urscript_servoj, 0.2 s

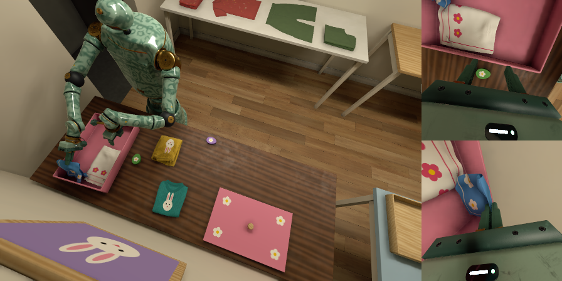R joints 79 5 -83 48 32 -43 -17, 769 -28 132, 85 16 -50, 49 10 87, 2. L joints 62 23 -36 98 110 -141 21, 543 142 189, 18 -22 -96, -97 -18 -14, 60. Torso joints 311. Base. Camera 717 778 1124, -40 -15 -90, -45 89 5
servoj([1.3761, 0.0796, -1.4457, 0.8386, 0.5662, -0.7557, -0.2996]) # right
rq_move(250) # right
servoj([1.0746, 0.4044, -0.6267, 1.7123, 1.9271, -2.4538, 0.3665]) # left
rq_move(116) # left
set_torso([0.311])
set_base([0.000, 0.000, 0.0000])

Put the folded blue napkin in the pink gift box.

servoj([1.3754, 0.1138, -1.4860, 0.9034, 0.6037, -0.7944, -0.2629]) # right
rq_move(255) # right
servoj([1.0733, 0.4041, -0.6266, 1.7129, 1.9257, -2.4535, 0.3663]) # left
set_base([0.000, 0.000, -0.0001])
